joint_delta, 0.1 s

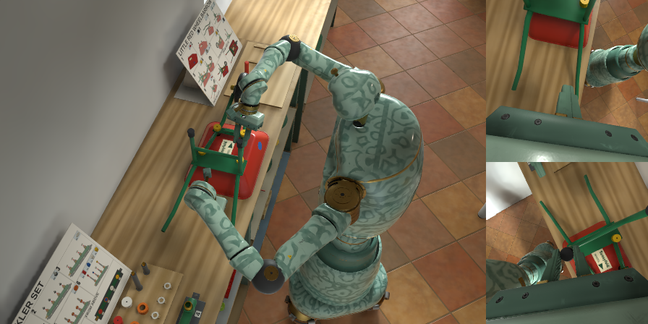R joints 113 15 -81 97 -106 94 -20, 448 60 1118, 9 37 -93, 97 -23 0, 24. L joints 91 66 -68 103 -105 109 -86, 470 287 1044, 0 -42 -91, -100 1 -1, 0. Torso joints 291. Base. Camera 140 1039 2391, 17 -57 -80, -96 -29 0

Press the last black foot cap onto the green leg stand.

R495497495499497498502476 L500500500498500500499500 B500500500
